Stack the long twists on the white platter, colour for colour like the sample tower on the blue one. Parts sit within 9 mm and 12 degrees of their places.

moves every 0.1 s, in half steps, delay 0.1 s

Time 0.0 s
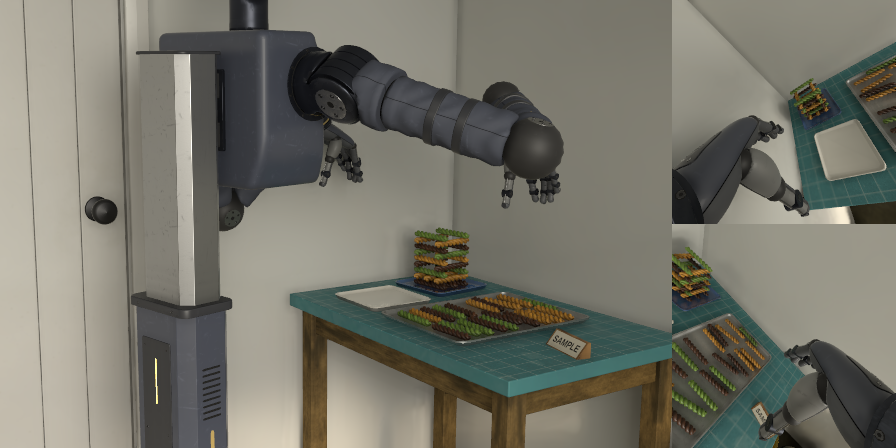C510 R588569717500600500569500573096t515488623i521606624m504606625r487607622l472604602e571536619 L499569797500600500431500427096t515512623i521394624m504394625r487393622l472396602e433584772

hold
B495500500
B483500500
B467500500
B454500499
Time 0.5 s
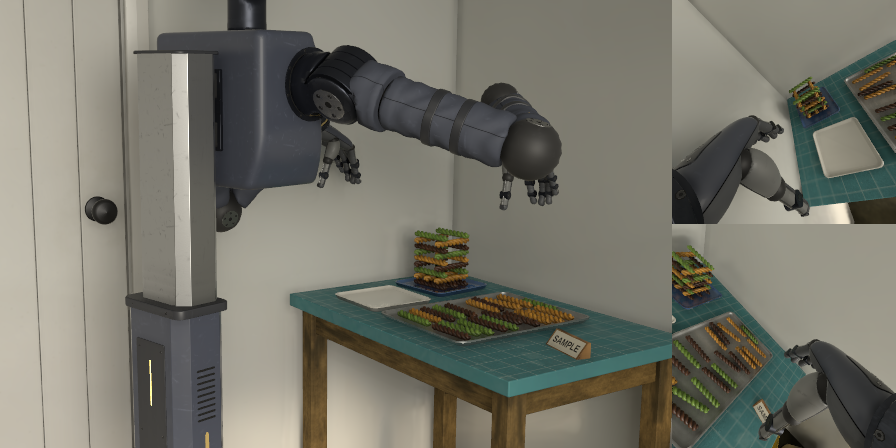C510 R584570713499600499569501573096t515488623i521606624m504606625r487607622l472604602e566536614 L495570793499600499431499427096t515512623i521394624m504394625r487393622l472396602e429584767

B448500499
B449500499
B456500499
B469500499
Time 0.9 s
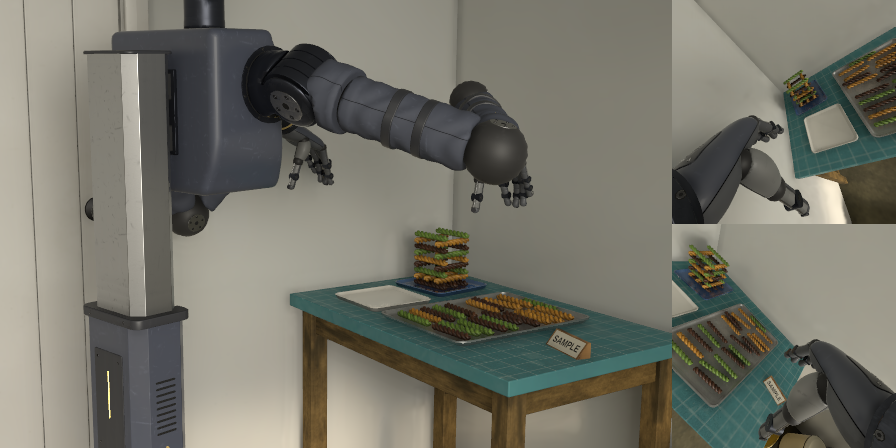C510 R567569695500600500569499572096t515488623i521606624m504606625r487607622l472604602e551536598 L479569775500600500431501428096t515512623i521394624m504394625r487393622l472396602e414584752

B485500500
B497500497
B501500491
B501500483
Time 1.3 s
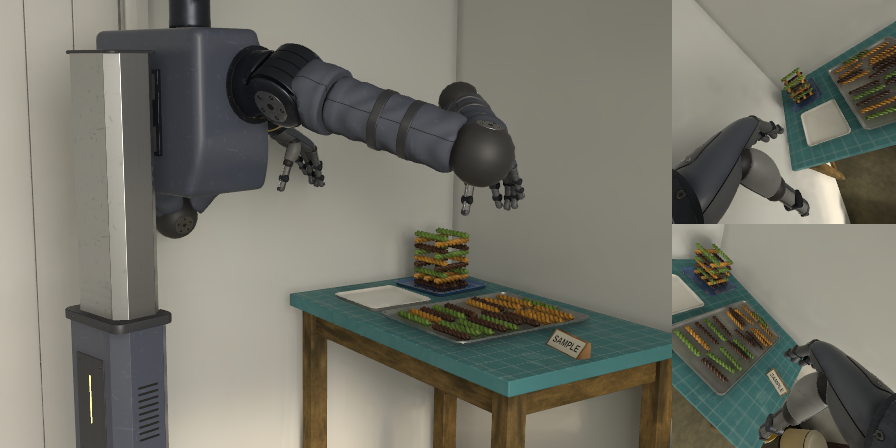C510 R566570691500600500570500572096t515488623i521606624m504606625r487607622l472604602e548536594 L478570773500600500430500428096t515512623i521394624m504394625r487393622l472396602e412584749

B500500476
B500500469
R500498496 L500498496 B500500462
R502500498 B500500455
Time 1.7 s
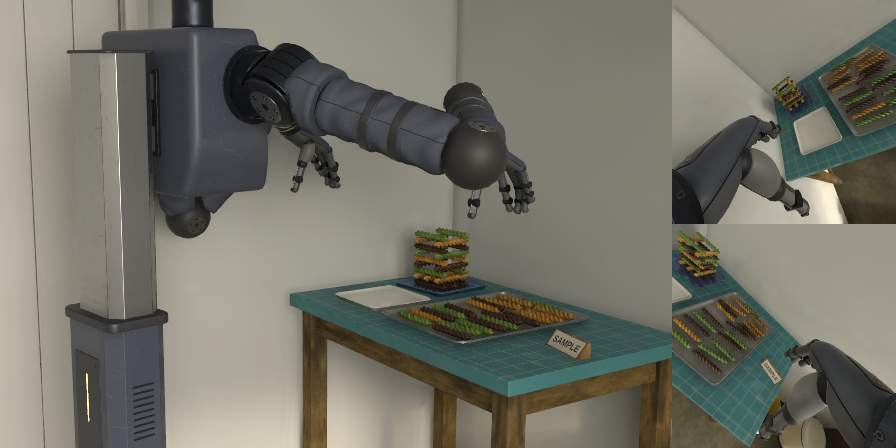C510 R568569678500600500576500565096t515488623i521606624m504606625r487607622l472604602e542536583 L488569768500600500424500435096t515512623i521394624m504394625r487393622l472396602e421584750

B500500449
B500500443
L500498498 B500500438
B500500433
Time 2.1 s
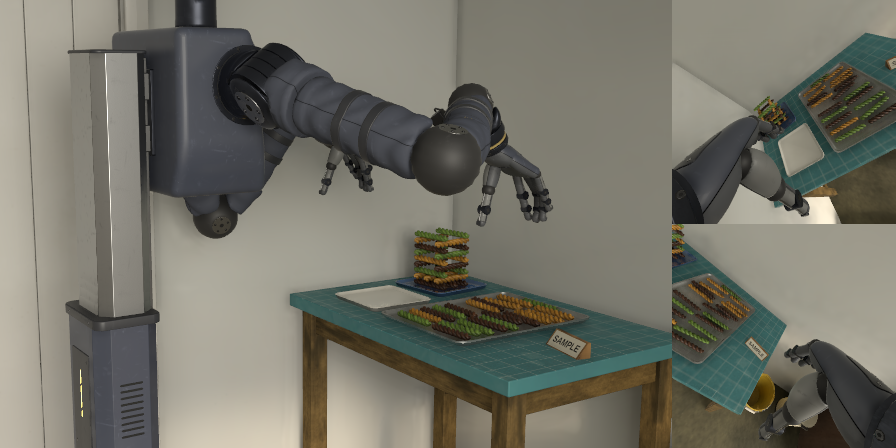C510 R570569654500600500586500551096t515488623i521606624m504606625r487607622l472604602e528536564 L506569756500600500414500449096t515512623i521394624m504394625r487393622l472396602e437584749

L500500498 B500500429
B500500425
R500500498 B500500422
B500500419
